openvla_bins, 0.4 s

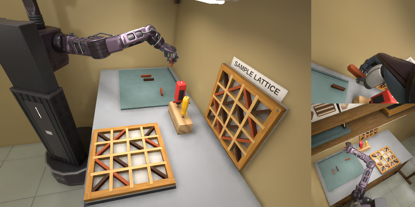R 93 -243 904, 19 76 62, 98 -10 -17, 8, tips 13 28 104, 20 50 105, 6 49 105, -9 35 49, -18 34 44. Base. Camera 614, 5 -79 -61

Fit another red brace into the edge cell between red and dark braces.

128 129 126 129 128 128 0 128 128 128 128 128 128 128 128 128 128 128 128 128 128 128 101 120 91
